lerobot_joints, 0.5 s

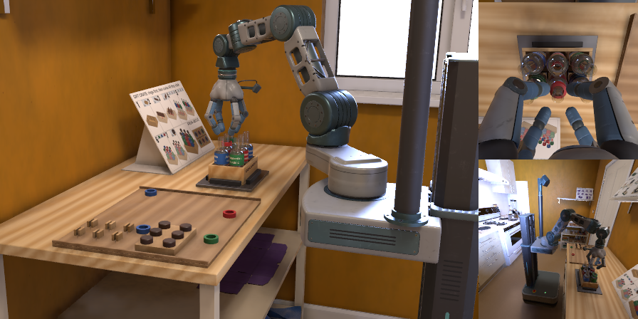R joints 54 -21 25 87 -1 68 -79, 515 -363 970, 0 0 -100, 69 72 0, 44, tips 0 -32 157, 31 0 157, 0 32 158, -31 0 157. Torso joints 571. Base. Camera -69 1365 1331, 29 -93 -25, -95 -30 1
{"j1.pos": 53.9, "j2.pos": -21.0, "j3.pos": 25.1, "j4.pos": 86.6, "j5.pos": -0.6, "j6.pos": 68.0, "j7.pos": -78.6, "grip.pos": 28, "thumb_x.pos": 0.0, "thumb_y.pos": -31.5, "thumb_z.pos": 157.4, "index_x.pos": 31.1, "index_y.pos": 0.0, "index_z.pos": 157.2, "middle_x.pos": 0.0, "middle_y.pos": 31.9, "middle_z.pos": 157.7, "ring_x.pos": -31.1, "ring_y.pos": 0.0, "ring_z.pos": 157.5, "t1.pos": 570.9, "forward.pos": 0.0, "left.pos": 0.0, "turn_left.pos": 0.0}

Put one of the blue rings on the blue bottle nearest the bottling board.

{"j1.pos": 46.7, "j2.pos": -22.7, "j3.pos": 23.4, "j4.pos": 85.9, "j5.pos": -0.6, "j6.pos": 70.6, "j7.pos": -69.8, "grip.pos": 28, "thumb_x.pos": 0.0, "thumb_y.pos": -31.3, "thumb_z.pos": 157.6, "index_x.pos": 31.2, "index_y.pos": 0.0, "index_z.pos": 157.1, "middle_x.pos": 0.0, "middle_y.pos": 32.2, "middle_z.pos": 157.8, "ring_x.pos": -31.2, "ring_y.pos": 0.0, "ring_z.pos": 157.4, "t1.pos": 570.9, "forward.pos": -0.1, "left.pos": 0.0, "turn_left.pos": 0.0}
